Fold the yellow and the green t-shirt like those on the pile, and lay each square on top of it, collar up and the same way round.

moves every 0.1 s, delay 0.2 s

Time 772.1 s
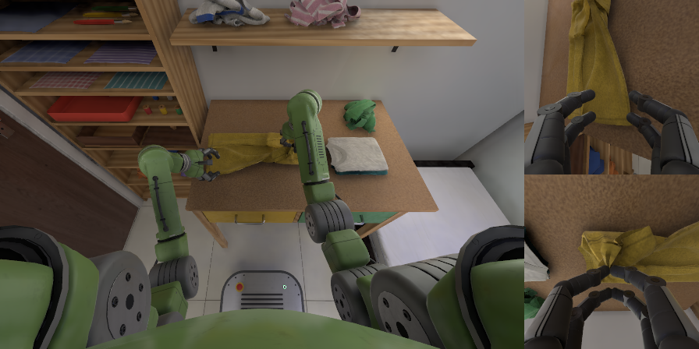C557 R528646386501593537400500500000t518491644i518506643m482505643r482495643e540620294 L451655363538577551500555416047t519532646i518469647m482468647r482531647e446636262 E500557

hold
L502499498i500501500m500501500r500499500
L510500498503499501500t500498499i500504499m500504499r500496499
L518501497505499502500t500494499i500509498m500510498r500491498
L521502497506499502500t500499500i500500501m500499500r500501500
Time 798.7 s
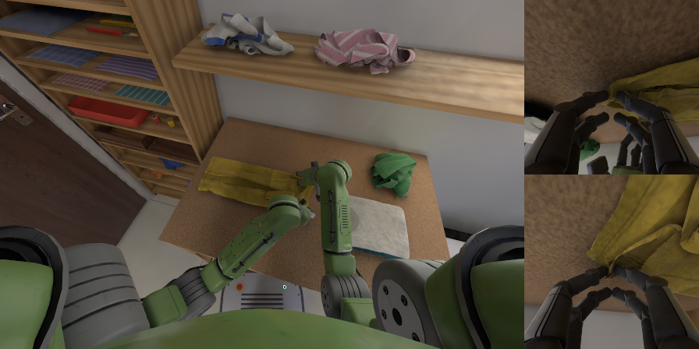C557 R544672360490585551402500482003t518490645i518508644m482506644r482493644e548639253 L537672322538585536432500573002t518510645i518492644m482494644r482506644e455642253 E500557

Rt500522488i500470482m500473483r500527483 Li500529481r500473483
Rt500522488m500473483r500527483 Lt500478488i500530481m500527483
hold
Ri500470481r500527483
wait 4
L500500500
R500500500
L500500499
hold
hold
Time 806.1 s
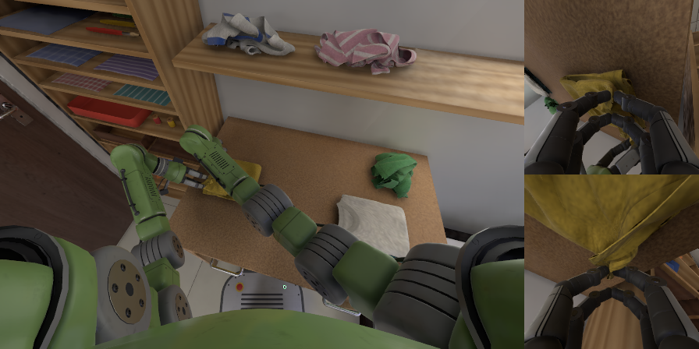C557 R449664386500585553409522464001t519491645i518508644m482505643r482495643e503610297 L441664349565575512434548558000t518508645i518492645m482495643r482505643e436629274 E500557

R498502498498496505500t500494501i500507502m500510503r500490503 L497500502504500505500t500507502i500493502m500490503r500510503
R498502498498495506500t500488502i500515503m500515503r500486503 L496500503505500506500t501513502i500486502m500485503r500514503
R497501498498496507500t500494501i500509502m500508502r500493502 L495500504506500506500t501506501i500492502m500493502r500507502
R497502498497496507500t500493501i500509501m500509501r500492501 L494501504506500506500t500506501i500492501m500492501r500508501
R496502499497495506500t500496500r500494500 L494502504505500506500t500504500i500495500m500494500r500506500
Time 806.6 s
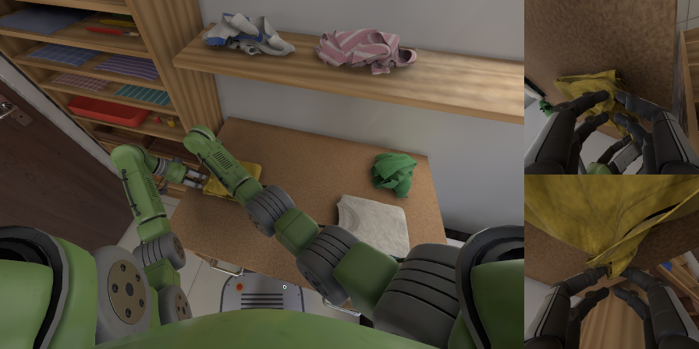C557 R447666386491586550410515459019t519482647i518517647m482516646r482484646e505612297 L439665351560578516432540561020t518518647i518483646m482484646r482516646e437631274 E500557

R495502499497495506500i500503500 L493502504505500506500r500505500
R495503498497495506500 L492502505506500507500
R495502498497495506500 L492503505506499506500
R495501499497496506500 L492503504505500506500
R494500499496496507500 L491503504505500506500
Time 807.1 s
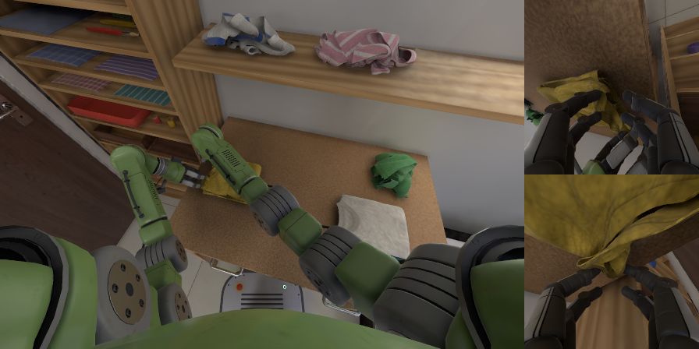C557 R444668385478587544413502451030t519477647i518523647m482522647r482477646e508613298 L434667354551582524428526564030t519523647i518477647m482477646r482522647e437634272 E500557

R494497499497495506500 L491500504506500507500t500501500i500499500m500498500r500502500
R499482498500495501500 L491487498507500508500
R503466497502496497500i500501500m500501500r500499500 L492474490508500509500t500503500i500497500m500497500r500503500
R506465495503496496500 L494473486507500508500t500502500
R508476493502496496500t500498500i500502500m500502500r500498500 L495479487505500506500t500502500i500497500m500498500r500502500
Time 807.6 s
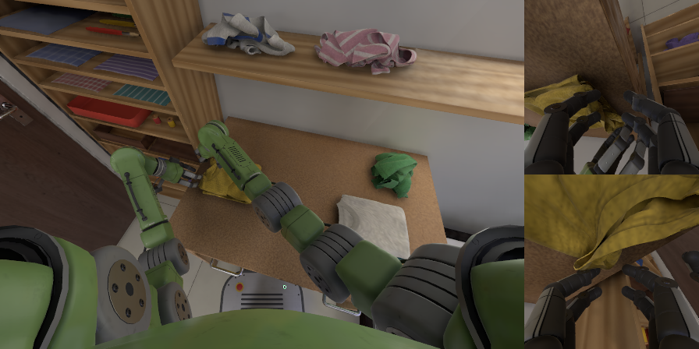C557 R441664385469587539417495444030t519477647i518523647m482523647r482477646e509612299 L429665355541585533426510566032t519524647i518476647m482476647r482524647e439636269 E500557

R511486493501495497500m500502500 L495486489t500502500m500498500r500502500
R513491494499495499500t500498500i500502500m500502500r500498500 L495489491501501502500t500503500i500498500m500498500r500503500
R516493493499496499500t500498500i500502500m500503500r500498500 L496491491i500498500m500498500
R519493491499496499500t500498500i500502500r500498500 L497491490499501500500t500502500i500497500m500498500r500503500
R522493489499496499500t500497500i500503500m500503500r500497500 L497492489m500498500
